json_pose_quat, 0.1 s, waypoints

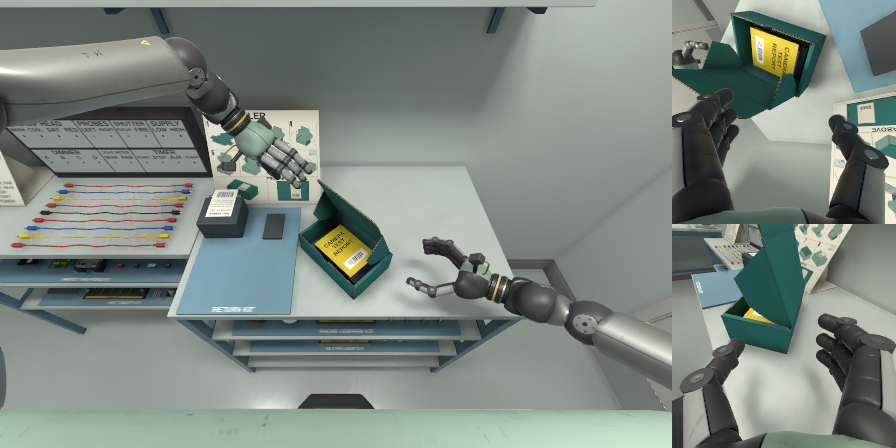R 460 -212 979, 54 79 -28, 84 -52 15, 82, tips 0 -55 145, 23 45 146, 0 45 147, -23 46 147. L 633 120 1107, -10 -56 -82, 59 63 -50, 105, tips 0 62 145, 23 -62 147, 0 -61 147, -23 -62 147. Base. Head 0 52. Camera 130 -1 1560, 61 0 -79, 0 -100 0
{"right": {"position": [0.460, -0.212, 0.979], "rotation": [0.238, -0.675, -0.430, -0.550], "gripper": 0.082, "thumb": [0.000, -0.055, 0.145], "index": [0.023, 0.045, 0.146], "middle": [0.000, 0.045, 0.147], "ring": [-0.023, 0.046, 0.147]}, "left": {"position": [0.633, 0.120, 1.107], "rotation": [0.045, 0.313, 0.902, -0.295], "gripper": 0.105, "thumb": [0.000, 0.062, 0.145], "index": [0.023, -0.062, 0.147], "middle": [0.000, -0.061, 0.147], "ring": [-0.023, -0.062, 0.147]}, "base": [0.000, 0.000, 0.000], "head": [0.000, 0.908]}

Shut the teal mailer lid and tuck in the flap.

{"right": {"position": [0.459, -0.209, 0.988], "rotation": [0.215, -0.684, -0.414, -0.561], "gripper": 0.070, "thumb": [0.000, -0.049, 0.144], "index": [0.023, 0.037, 0.146], "middle": [0.000, 0.036, 0.147], "ring": [-0.023, 0.037, 0.147]}, "left": {"position": [0.645, 0.131, 1.095], "rotation": [0.021, 0.337, 0.911, -0.235], "gripper": 0.108, "thumb": [0.000, 0.064, 0.145], "middle": [0.000, -0.062, 0.147]}, "base": [0.000, 0.001, 0.000], "head": [-0.012, 0.906]}
